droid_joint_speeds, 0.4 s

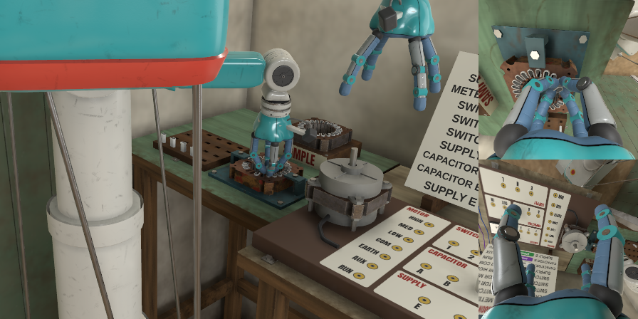R joints 82 22 -80 88 84 -82 -8, 419 -6 322, 0 0 -100, 0 100 0, 126, tips 0 -73 123, 72 0 123, 0 72 123, -72 0 123. L joints 4 9 -7 88 5 -91 86, 365 307 57, 2 8 -100, -20 -98 -8, 9, tips 0 11 123, 7 0 122, 0 -12 124, -9 0 123. Torso joints 681. Base. Camera -24 -689 534, 28 87 -40, 96 -28 6

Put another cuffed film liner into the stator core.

[0.00, 0.00, 0.00, 0.00, 0.00, 0.00, 0.00, 0.00, 0.000, 0.000, 0.000, 0.000, 0.000, 0.000, 0.000, 0.000, 0.000, 0.000, 0.000, 0.000, -0.01, 0.04, 0.06, 0.18, 0.17, -0.17, -0.14, 0.87, 0.000, 0.010, 0.000, 0.007, 0.000, -0.001, 0.000, -0.008, -0.001, -0.008, 0.000, -0.001, 0.001, 0.000, 0.000, 0.000]
